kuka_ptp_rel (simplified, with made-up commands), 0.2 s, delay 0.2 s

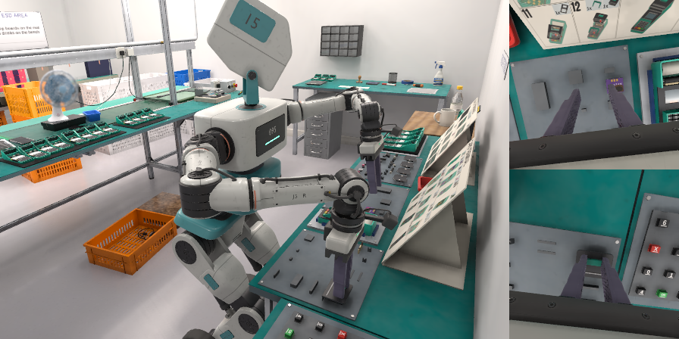R joints 98 56 -96 91 95 -91 36, 495 -329 789, 0 0 -100, -1 -100 0, 27. L joints 100 42 -90 111 90 -90 68, 459 162 830, 17 0 -98, -1 -100 0, 52. Torso joints 193. Base. Camera 659 -983 1361, -47 79 -39, 87 50 -3

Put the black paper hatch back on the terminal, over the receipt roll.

R: PTP_REL {A1 1.66, A2 -1.16, A3 1.26, A4 -0.18, A5 1.14, A6 -2.52, A7 1.13}
R: GRIP(0.3)
